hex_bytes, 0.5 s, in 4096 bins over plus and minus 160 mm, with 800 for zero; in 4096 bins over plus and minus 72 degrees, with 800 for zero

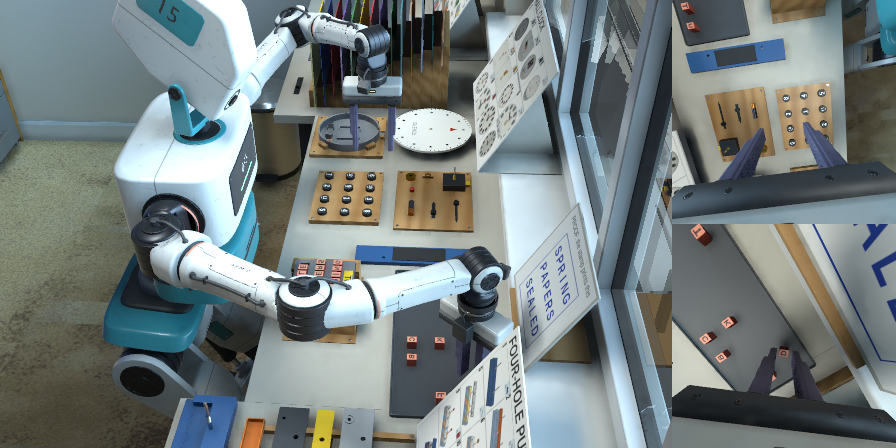R 198 1147 978, 0 100 0, 68 0 -74, 28. L 41 1015 1566, -1 100 -1, -99 -1 10, 70. Base. Camera 1958, -3 62 78, 100 5 0

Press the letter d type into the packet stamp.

800800800800800800C8D77B7CC7E2800800800734800800800
